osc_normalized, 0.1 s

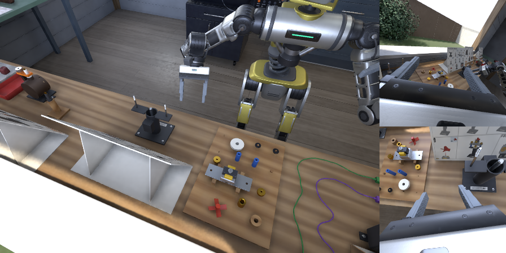R 375 -343 157, 60 11 -79, 18 -98 1, 75. L 404 177 364, 66 -75 -7, -74 -66 10, 110. Base. Camera 952 -175 716, -61 -19 -77, -30 95 0

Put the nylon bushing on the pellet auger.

[0.019, 0.137, -0.043, -0.005, 0.012, 0.004, -0.36, 0.000, 0.000, 0.000, 0.000, 0.000, 0.000, -1.00, 0.000, 0.000, 0.000]
